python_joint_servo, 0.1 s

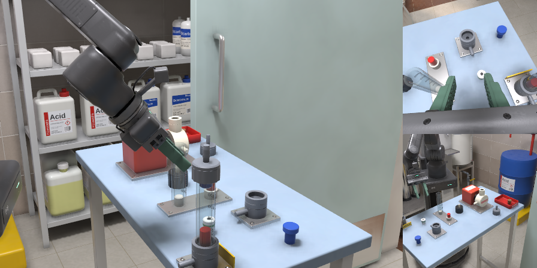R joints 32 30 97 58 30 96, 535 -217 151, 67 6 -74, 10 -100 0, 42. Torso joints 502. Camera 419 -1001 470, 19 93 -32, 98 -19 1
arm.servo_j([0.567, 0.526, 1.697, 1.017, 0.520, 1.670])
arm.gripper.move(0.042)
torso.move(0.502)

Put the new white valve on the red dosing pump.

arm.servo_j([0.596, 0.645, 1.652, 1.151, 0.481, 1.524])
